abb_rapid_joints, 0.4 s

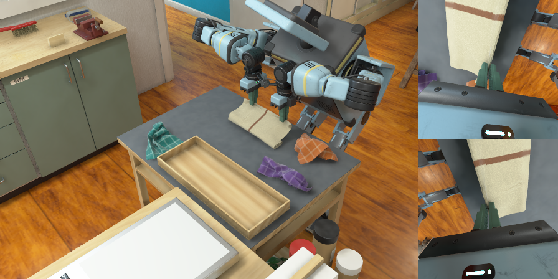R joints 146 31 -94 127 110 -85 4, 365 -90 927, -1 0 -100, 100 0 -1, 6. L joints 149 29 -97 126 -69 82 4, 365 79 926, 0 0 -100, -100 1 0, 6. Torso joints 307. Base. Camera 1425 945 1890, -48 -62 -62, -76 65 -6
T_ROB_R: MoveAbsJ [145.9,31.0,-94.4,126.6,110.4,-84.6,4.0], vmax, fine, tool0;
T_ROB_R: g_MoveTo 6.2;
T_ROB_L: MoveAbsJ [148.6,28.7,-97.1,125.8,-68.9,81.7,3.6], vmax, fine, tool0;
T_ROB_L: g_MoveTo 6.4;
Set_torso [307.4];
Set_base [0.0,0.0,0.0];

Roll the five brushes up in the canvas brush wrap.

T_ROB_R: MoveAbsJ [143.8,30.8,-96.4,129.0,106.9,-82.4,6.2], vmax, fine, tool0;
T_ROB_R: g_MoveTo 5.8;
T_ROB_L: MoveAbsJ [147.2,28.4,-99.4,128.3,-72.0,79.2,6.0], vmax, fine, tool0;
